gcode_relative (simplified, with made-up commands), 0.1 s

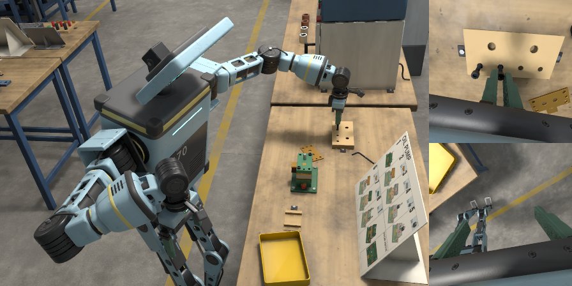R 340 -360 321, -1 0 -100, 0 -100 0, 110. L 413 652 75, 0 -1 -100, 18 -98 1, 11. Base. Camera 910 -943 1196, -48 65 -59, 85 52 -11

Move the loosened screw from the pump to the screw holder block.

T2 G91 G1 X0.0 Y-0.3 Z-0.7 A0.0 B0.0 C0.0 S0.0
